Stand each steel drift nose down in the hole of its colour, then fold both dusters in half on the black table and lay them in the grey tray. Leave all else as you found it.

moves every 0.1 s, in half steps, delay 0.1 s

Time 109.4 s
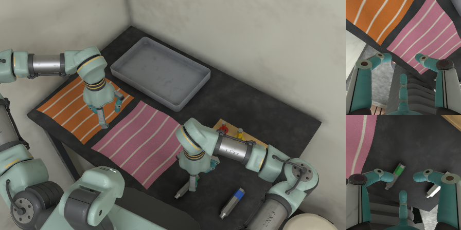C555 R504776387501600501575500434047t500469632i527516632m473515633e566729357 L435747428500600500583500556060t500538647i533481647m467481647e368678409

hold
R499510497
hold
hold
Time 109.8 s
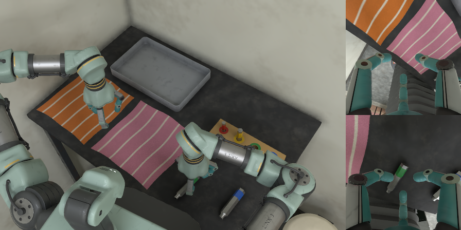C555 R504779386500600500574500432047t500469632i527516632m473515633e566732357 L435747428500600500583500556060t500538647i533481647m467481647e368678409

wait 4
R503498497
hold
hold
hold
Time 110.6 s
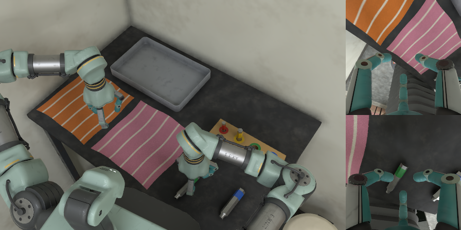C555 R504779386500600500574500432047t500469632i527516632m473515633e566732357 L435747428500600500583500556060t500538647i533481647m467481647e368678409

hold
R499504497
R499512497
R499526497
R499536497
R499540497
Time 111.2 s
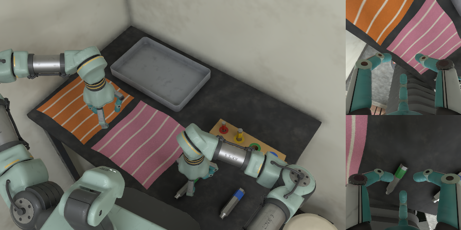C555 R504782386500600500574500432047t500469632i527516632m473515633e566734356 L435747428500600500583500556060t500538647i533481647m467481647e368678409

R499538497
R499530497500498500500e500512496
R501520498e501502498
R501510498e502494501
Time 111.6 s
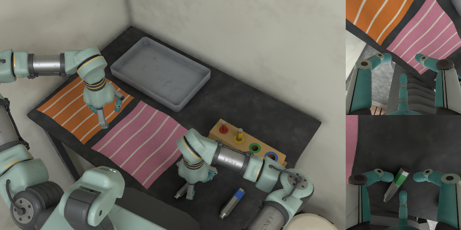C555 R504788386500600500574500433047t500469632i527516632m473515633e566736355 L435747428500600500583500556060t500538647i533481647m467481647e368678409

hold
hold
hold
hold
